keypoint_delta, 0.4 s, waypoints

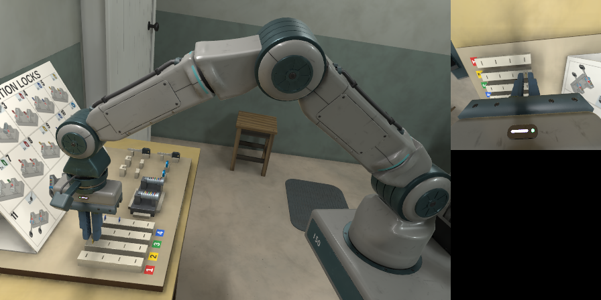R -199 500 517, 1 100 1, -100 1 3, 9. Base. Camera 1390, 7 47 88, 99 -14 0

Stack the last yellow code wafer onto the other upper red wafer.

R500510499504500499495500499 B500500500
